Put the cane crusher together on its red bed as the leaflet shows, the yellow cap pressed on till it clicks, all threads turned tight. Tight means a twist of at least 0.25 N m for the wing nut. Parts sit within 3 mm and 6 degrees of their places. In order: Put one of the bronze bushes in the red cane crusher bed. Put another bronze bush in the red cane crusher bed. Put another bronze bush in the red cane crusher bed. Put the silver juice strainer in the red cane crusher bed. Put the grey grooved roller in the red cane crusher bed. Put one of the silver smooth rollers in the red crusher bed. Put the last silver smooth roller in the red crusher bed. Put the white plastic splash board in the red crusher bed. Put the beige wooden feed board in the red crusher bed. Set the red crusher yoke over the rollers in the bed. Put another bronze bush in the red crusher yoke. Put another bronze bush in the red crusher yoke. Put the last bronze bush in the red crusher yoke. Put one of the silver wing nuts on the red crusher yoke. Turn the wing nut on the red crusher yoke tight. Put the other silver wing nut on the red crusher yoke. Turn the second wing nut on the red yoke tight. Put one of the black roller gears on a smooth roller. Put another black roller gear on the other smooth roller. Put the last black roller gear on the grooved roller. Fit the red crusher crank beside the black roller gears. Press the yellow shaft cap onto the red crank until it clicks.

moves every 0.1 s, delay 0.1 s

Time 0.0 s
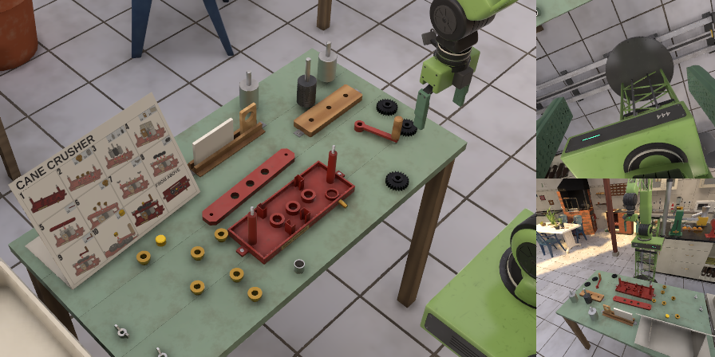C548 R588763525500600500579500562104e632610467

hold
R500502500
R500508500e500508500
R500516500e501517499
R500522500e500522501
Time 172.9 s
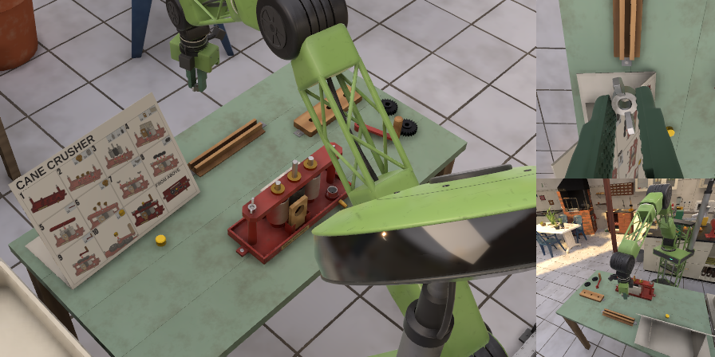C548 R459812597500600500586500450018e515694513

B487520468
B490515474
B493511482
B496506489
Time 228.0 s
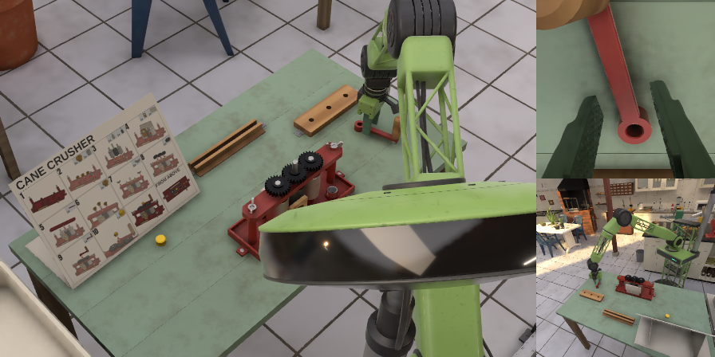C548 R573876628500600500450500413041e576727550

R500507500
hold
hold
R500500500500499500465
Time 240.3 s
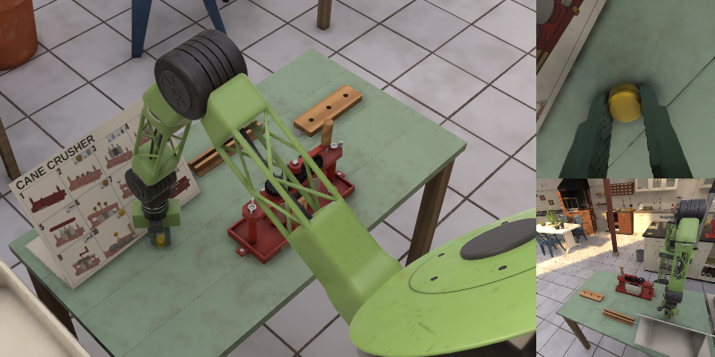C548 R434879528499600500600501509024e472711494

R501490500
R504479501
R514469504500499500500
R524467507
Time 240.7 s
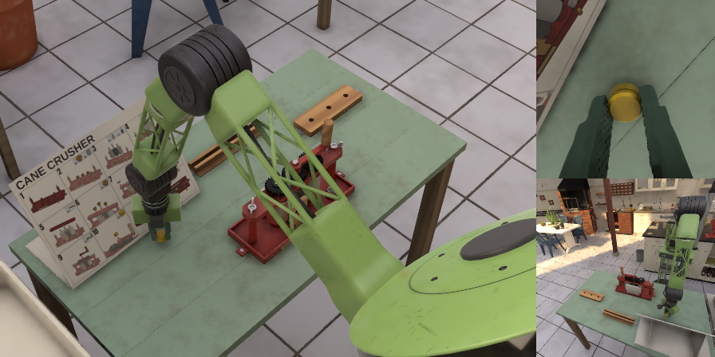C548 R436873528499600500600501509024e474708492

R533466510500498500500
R539468512500497499500
R543471513499497499500
R544473513499497500500
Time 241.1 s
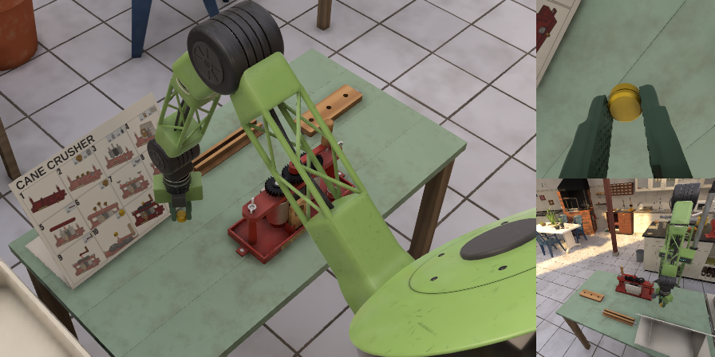C548 R451858533500600500599500512024e487695492

R544474513500497500500
R544475513500498499500
R544475513500498499500
R545475513500497500500
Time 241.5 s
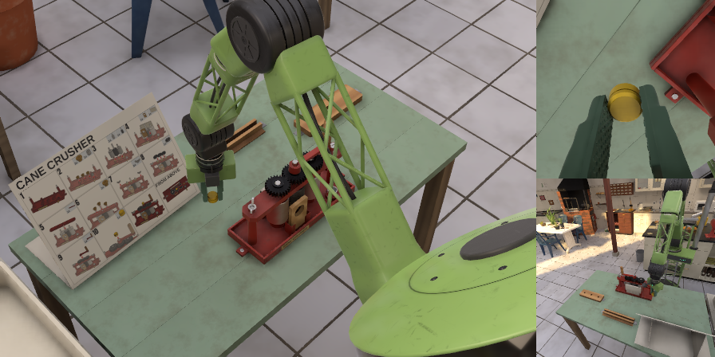C548 R470847539499600500599501516024e503685493

R545475513500497500500
R545476514500497499500
R545476513500497499500
R545476513500497499500
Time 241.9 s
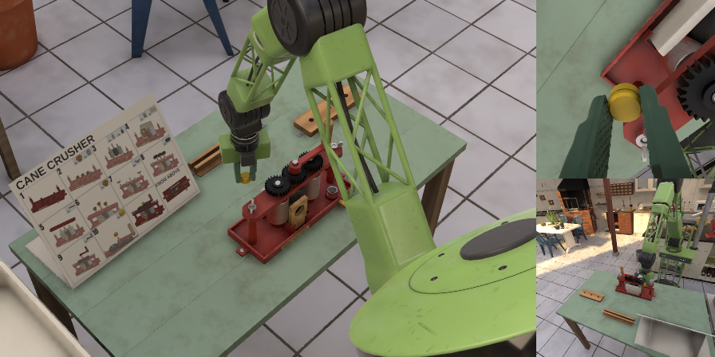C548 R490836545499600500598501521024e519676492

R546477514500498500500
R545480514500498500500
R541486512500497499500
R533494509
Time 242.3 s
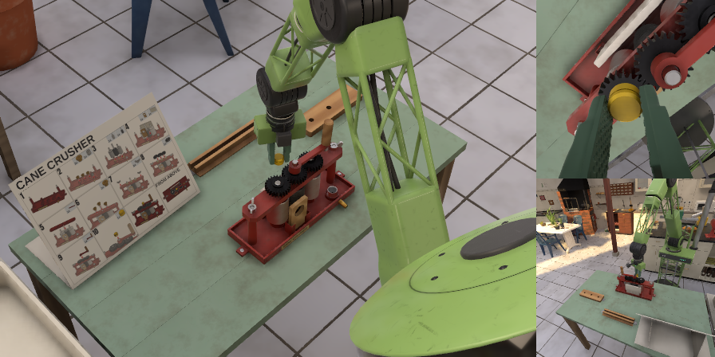C548 R509827551499600500597501525024e535669491

R521503507500499500500
R510509504
R503508501
hold
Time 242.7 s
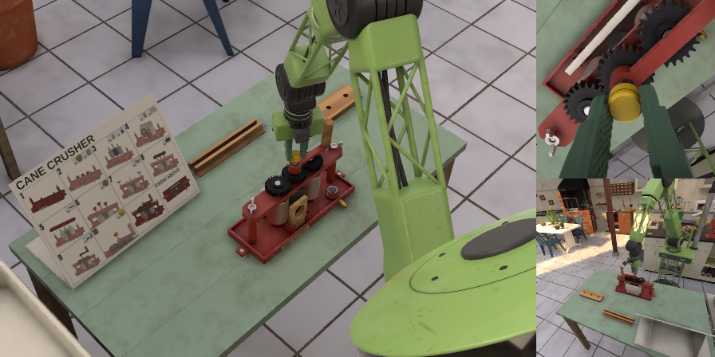C548 R517828553499600500596501526024e541669493

hold
hold
hold
R500502499
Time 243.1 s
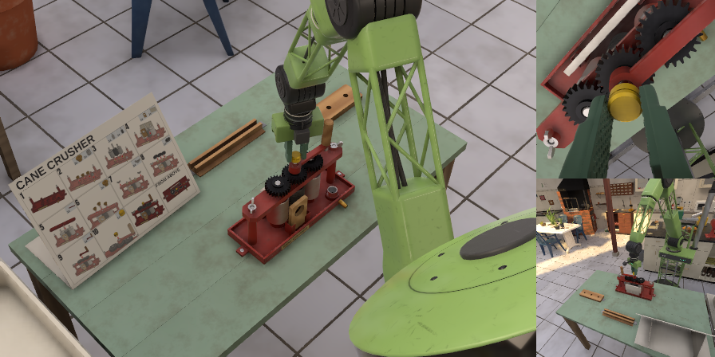C548 R517829553499600500597501526024e541669493

R500504499500500499500
R500505500
R499505500
R500505500
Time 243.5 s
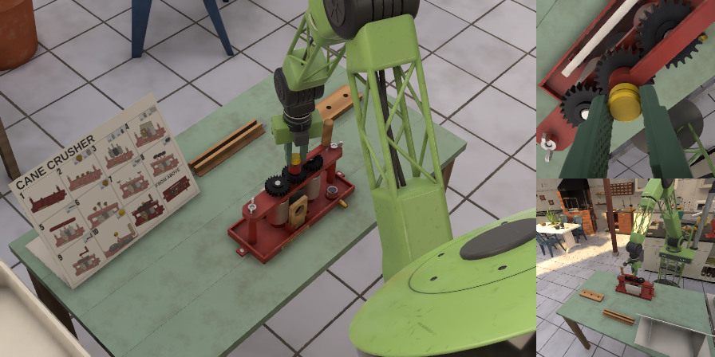C548 R517830553500600500597500526024e540670494

R500506500
R500506500
R500506500
R500505500
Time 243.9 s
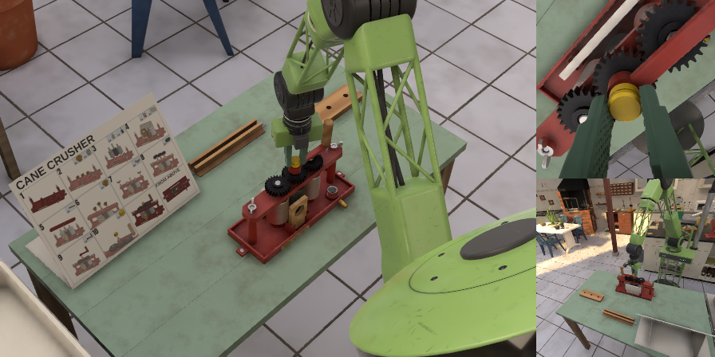C548 R517833553500600500597500526024e539671496

R500507500
R500509500
R500500500500500500500
hold
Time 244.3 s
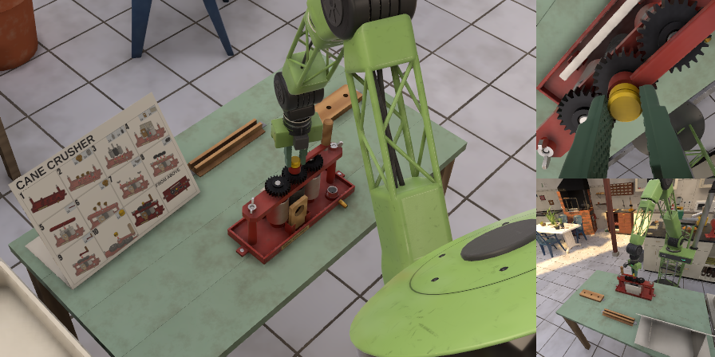C548 R517833553500600500597500526024e539671496

hold
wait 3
R500499499
R499498498
R498497498
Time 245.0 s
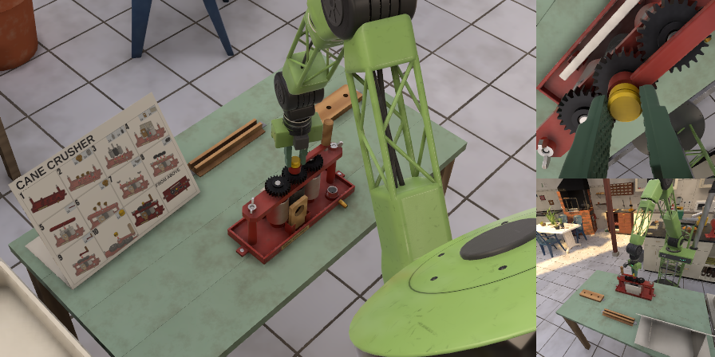C548 R517833553500600500597500526024e539671496

hold
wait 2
R500499499
R500500499500500500510
R499501499500500500509
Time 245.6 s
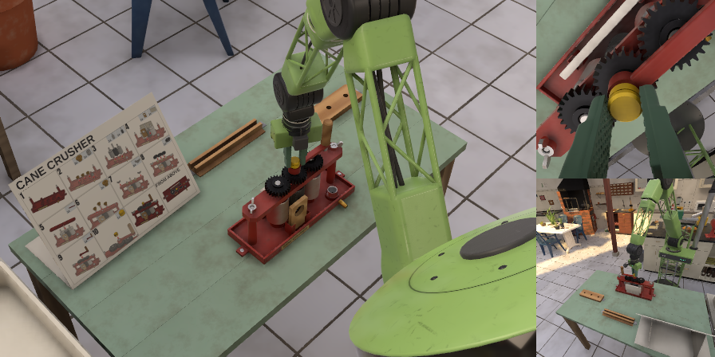C548 R517833552500600501597500526024e539671495

hold
hold
R501498500
R500490500
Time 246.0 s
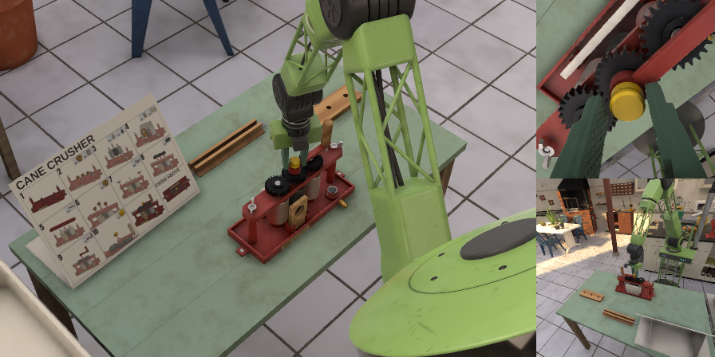C548 R517833552500600500597500526033e539671496

R500480500500500500526
R500467500
R500457500
R500450499
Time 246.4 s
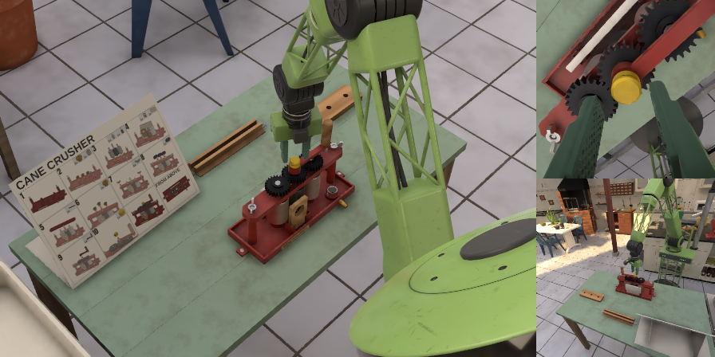C548 R517825552500600501597500526046e541667490

R500450500
R500459501
R500472500
R500486500
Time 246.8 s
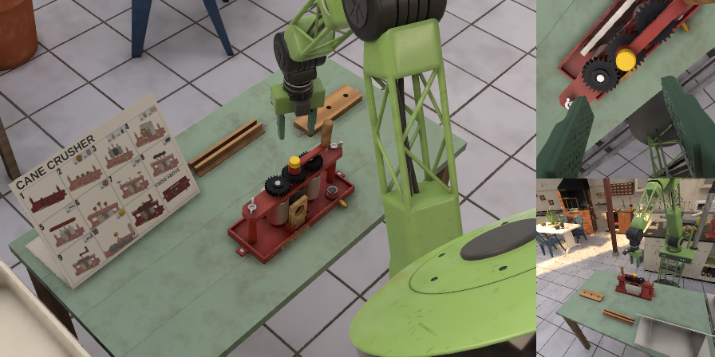C548 R517804552500600501597500526059e546658477

hold
hold
hold
hold
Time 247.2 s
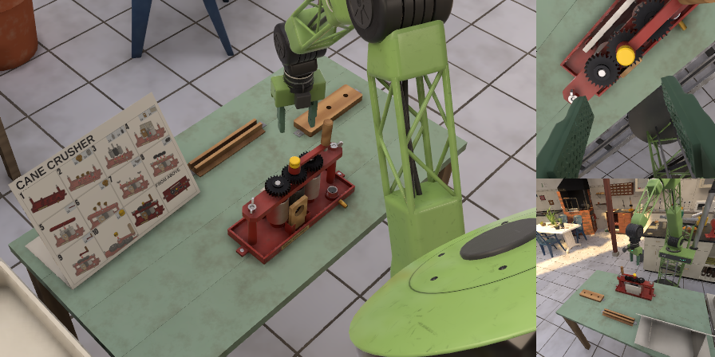C548 R517800552500600500597500526059e547657475

hold
hold
hold
hold
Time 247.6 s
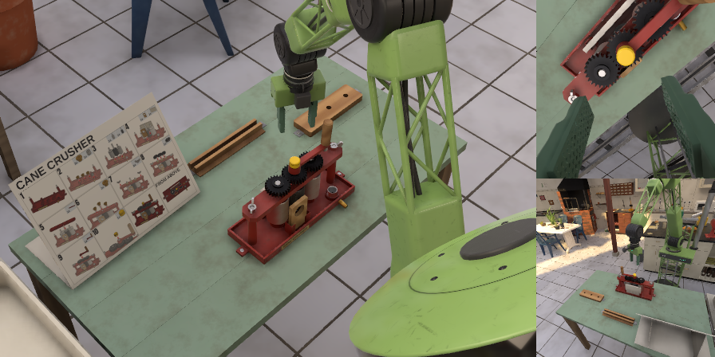C548 R517800552500600500597500526059e547657475

hold
hold
hold
hold
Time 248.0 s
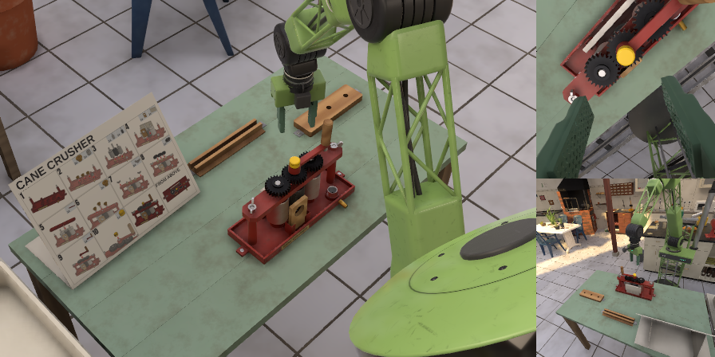C548 R517800552500600500597500526059e547657475

done
